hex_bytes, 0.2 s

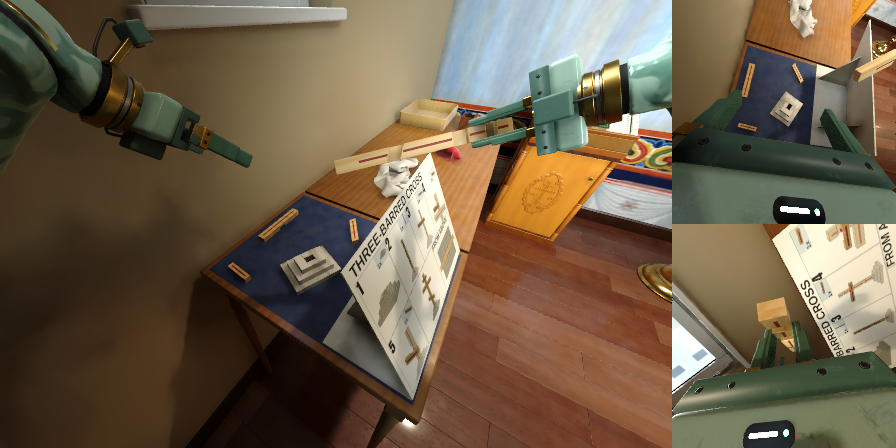R 237 151 401, -65 53 55, 23 82 -53, 23. L -189 169 369, 43 71 57, 84 -8 -54, 110. Base. Camera 523, 0 66 75, 100 0 0

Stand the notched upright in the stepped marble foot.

6827189017DC7E7634FF8800800800800800800000800800800
